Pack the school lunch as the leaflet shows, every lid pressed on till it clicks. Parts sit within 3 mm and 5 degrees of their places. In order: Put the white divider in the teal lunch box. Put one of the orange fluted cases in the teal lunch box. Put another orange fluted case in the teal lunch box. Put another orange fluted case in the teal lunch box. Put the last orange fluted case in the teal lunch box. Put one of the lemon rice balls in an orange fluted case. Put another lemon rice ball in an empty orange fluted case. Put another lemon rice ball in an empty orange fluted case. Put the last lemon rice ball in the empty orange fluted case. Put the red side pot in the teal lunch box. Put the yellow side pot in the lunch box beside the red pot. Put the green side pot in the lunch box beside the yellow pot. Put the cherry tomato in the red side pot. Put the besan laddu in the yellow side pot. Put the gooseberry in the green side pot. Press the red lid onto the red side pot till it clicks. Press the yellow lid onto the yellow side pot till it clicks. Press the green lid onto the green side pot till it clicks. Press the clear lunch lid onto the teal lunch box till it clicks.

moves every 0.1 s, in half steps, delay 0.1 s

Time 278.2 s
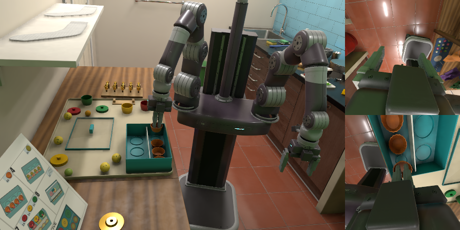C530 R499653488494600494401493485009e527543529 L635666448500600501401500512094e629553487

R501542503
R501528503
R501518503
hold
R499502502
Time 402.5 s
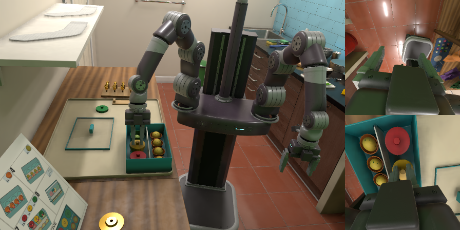C530 R482656463504596471401500484024e512551514 L635666448500600501401500512094e629553488

hold
R501486503
R501458503
R489442517
R471448544504500500500
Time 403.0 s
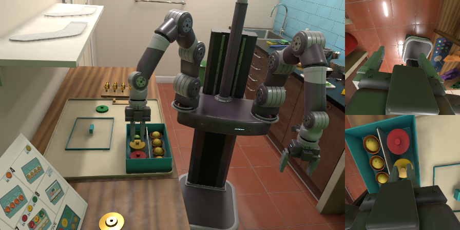C530 R482651463504596471401500484024e513550515 L635666447500600501401500512094e629554488

R455466571506500501500
R442486587509500500500
R437498596511500501500
R436504598513500502500
R436506598512500504500
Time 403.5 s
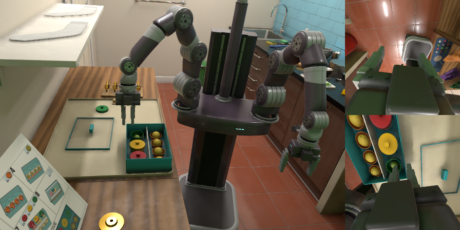C530 R469646482504597477401500484024e514547523 L635666448500600501401500512094e629554488

R436510598512500504500
R438512599513500502500
R439514597513500502500
R437516596512500504500
R436518598512500504500
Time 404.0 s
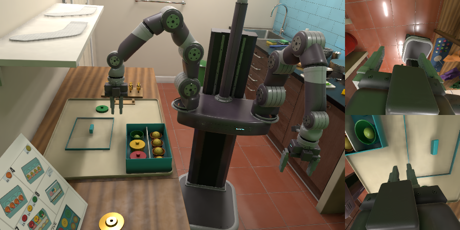C530 R453648507503599485401501484024e505549527 L635666448500600501401500512094e629554488

R438518599512500504500
R438516599513500502500
R441516593512500504500
R443514590512500504500
R448512579510500503500
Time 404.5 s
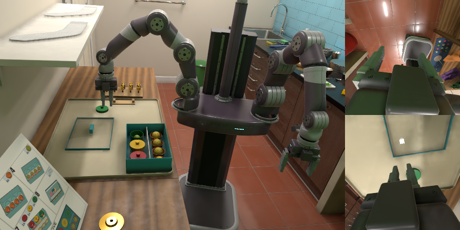C530 R436653533501600495401500484024e490555534 L635666448500600501401500512094e629554488

R457510566508500502500
R470508550507500504500
R480506535505500503500
R487502520504500502500
hold
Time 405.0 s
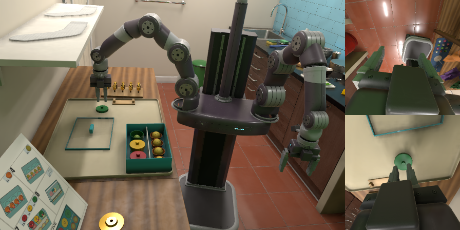C530 R428655544500600499401500484024e484559538 L635666448500600501401500512094e629554488

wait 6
R503498499
hold
hold
hold
R503516499
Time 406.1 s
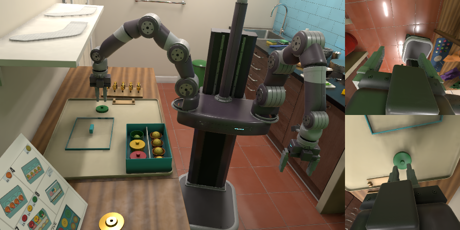C530 R428655544500600500401500484024e484559538 L635666448500600501401500512094e629554488

R504534497
R504542497
R503536499
R502526501
R502516501
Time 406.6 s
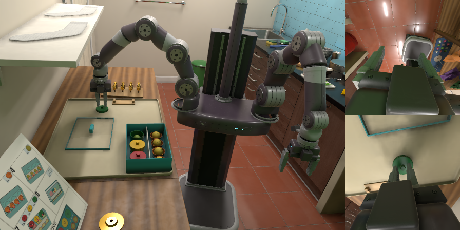C530 R428663544500600500401500484024e481562539 L635666448500600501401500512094e629554488

hold
R503502499
hold
hold
R502498501500502500491
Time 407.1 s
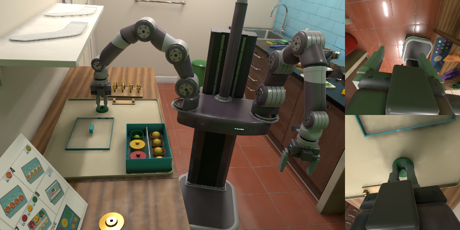C530 R428665544500600500401500484024e480563539 L635666448500600501401500512094e629554488

hold
R502498501500500500493
hold
R500492500
R503468499
